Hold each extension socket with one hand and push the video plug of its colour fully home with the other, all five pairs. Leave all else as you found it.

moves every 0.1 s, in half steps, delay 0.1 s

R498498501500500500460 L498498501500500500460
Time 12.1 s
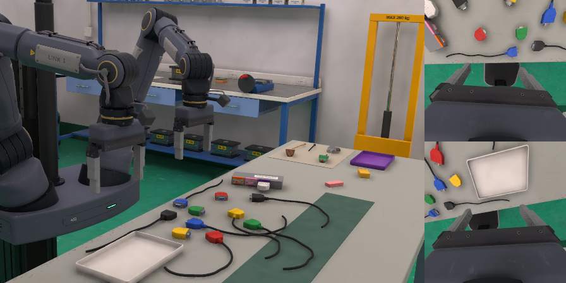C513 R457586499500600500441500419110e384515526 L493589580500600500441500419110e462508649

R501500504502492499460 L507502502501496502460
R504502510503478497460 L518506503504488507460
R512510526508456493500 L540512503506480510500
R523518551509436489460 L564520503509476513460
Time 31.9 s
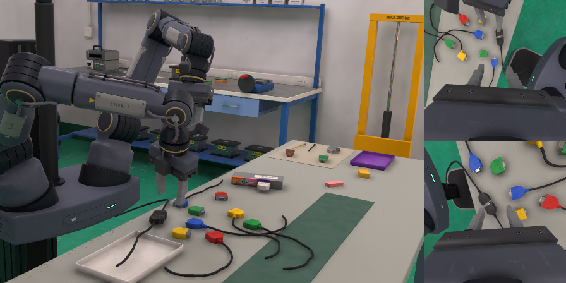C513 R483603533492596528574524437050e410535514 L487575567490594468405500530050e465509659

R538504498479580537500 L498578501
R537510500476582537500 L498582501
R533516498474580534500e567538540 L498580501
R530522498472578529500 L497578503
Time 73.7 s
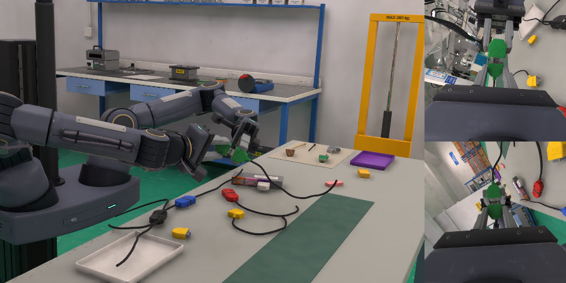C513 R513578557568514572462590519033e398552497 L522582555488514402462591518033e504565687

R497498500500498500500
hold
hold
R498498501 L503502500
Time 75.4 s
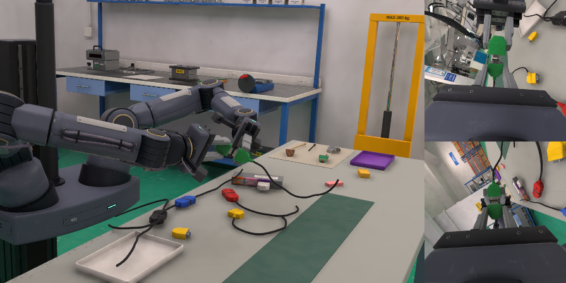C513 R513578556568514572461590518033e398552497 L524582556491516402462590519033e503564688

R504502499497502500500 L486494499498502501500
R507504499497504500500 L482492500498506501500
R511504498498506501500 L476488500497508500500
R516506497498506501500 L469486498497510500500
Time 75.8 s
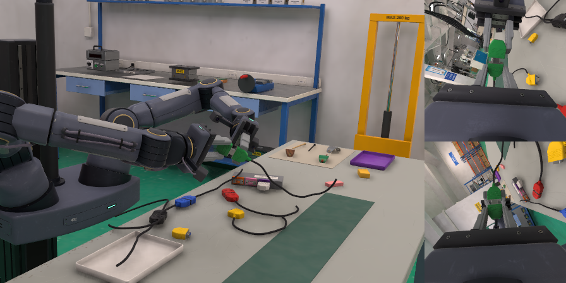C513 R513578557568515572462591518033e399552497 L523582556491516402461590518033e503563688

R517510496496508501500 L465486496496512501500
R519510494 L462486496
R515508495 L468488496
R506506495498506501500 L476492494498508501500
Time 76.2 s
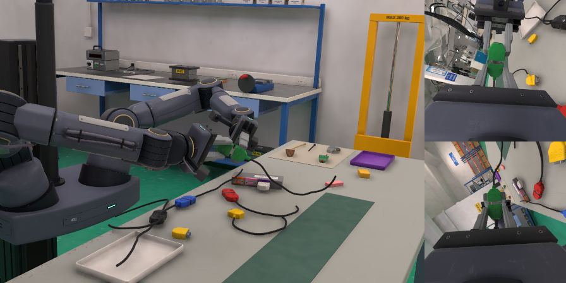C513 R514578557569515571462591518033e399552498 L522581557491516402461590518033e503563689

R499502496500502500500 L485496495500504500500
R493498498500500500500 L495498497502500499500
R491496502500498500500 L503500500502498499500
R491496502 L506502500
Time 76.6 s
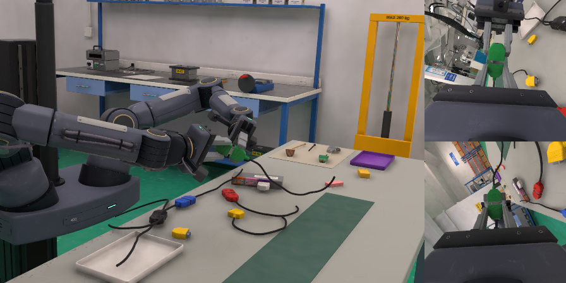C513 R513578556569515571462591518033e398552497 L521581556491516402461590518033e503563688

hold
hold
R493496504502496499500
hold
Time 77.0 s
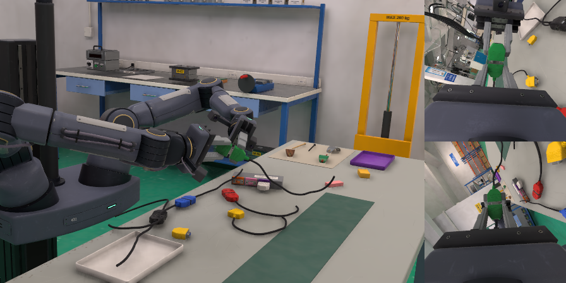C513 R513578556569515571462591518033e398552497 L521581556490516402461590519033e503563688

hold
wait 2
L497498500500500500500
hold
hold
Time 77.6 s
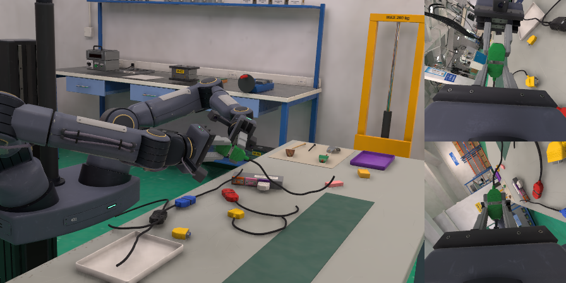C513 R513578556568514572462591518033e398552497 L521581556490516402462590519033e503563688

hold
L497498500500500500500
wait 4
L500500500500500500517
hold
hold
hold
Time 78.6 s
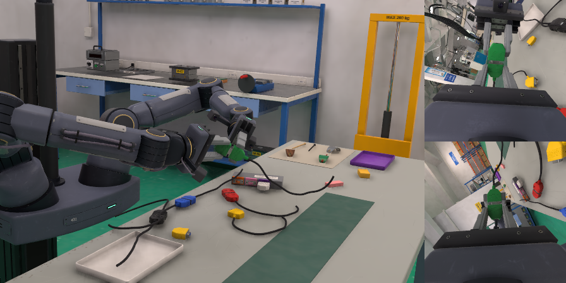C513 R513578556568514572462591518033e398552497 L520581556490516402461590519034e503563688

L497498500
hold
L501498510502498499500
L511500528502496499500
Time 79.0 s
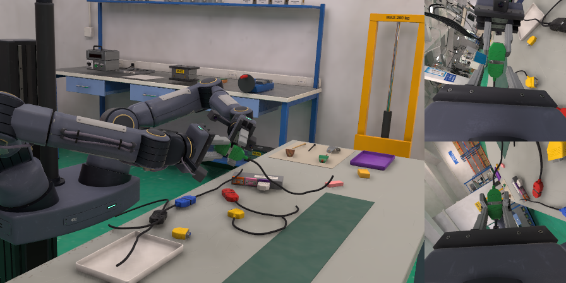C513 R512578556568514572462591518033e398552497 L521581556490516402461590519050e503563688

R494498500494500502500 L514502544505494503500
R489498499487502506500 L511504552515492514500
R484500500471502512500 L503508540527488525500
R483506499450502522500 L501512523536482532500
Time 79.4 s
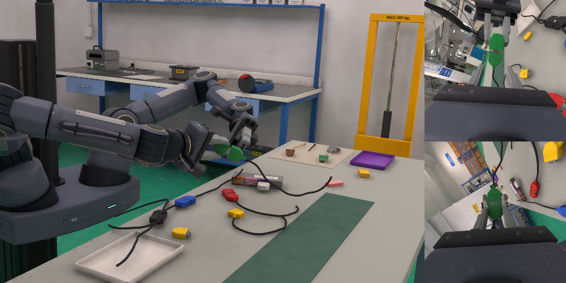C513 R511578556568522570459590512033e397548499 L523582565494524403454586524050e498558693

R485508497439500527500 L500514506541478536500
R485506492434500528500 L500514500543474537500
R484510490436500529500 L500512494540472534500
R482514489436498529500 L500510494536472529500
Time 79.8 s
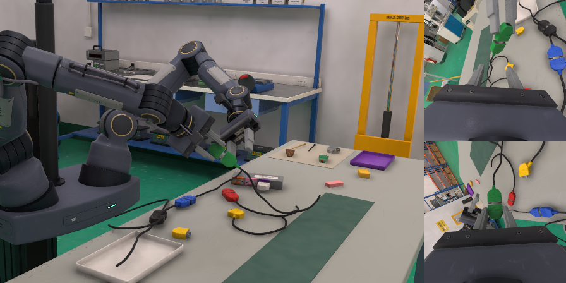C513 R508580555559562552442577474033e398525518 L524586566500550414429561536050e488533683

R481522487433496529500 L500510494534470524500
R477534483430494526500 L499510493532470522500
R473546481428492515500 L498510491530468522500
R470558478425492499500 L498510491531466521500
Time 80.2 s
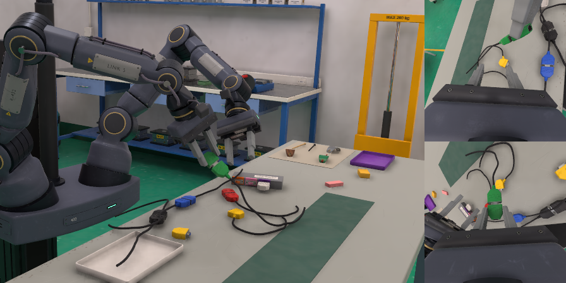C513 R504586552543589515431543441033e402515536 L524588565505570429413538531050e480520669

R472562480427494489500 L496510490533464519500
R476562484432498485500e512480590 L497510487533462519500
R481564490440500486500e530492599 L499512487533456516500
R485568492450500491500e544506605 L499512487534454515500
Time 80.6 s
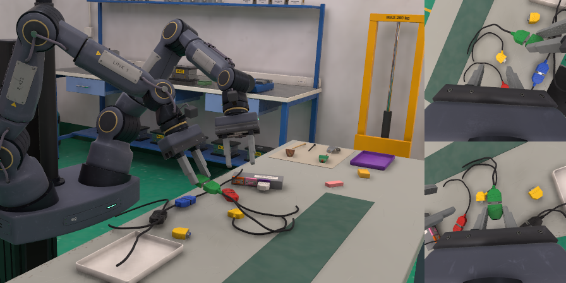C513 R499599548550582471435513425033e403510553 L524591563511586450403519512050e477516656

R486572493466500495500 L497510487533452511500
R488574495 L498510489532452509500
R489564496 L496504490527458506500
R493546498 L496502495520470504500
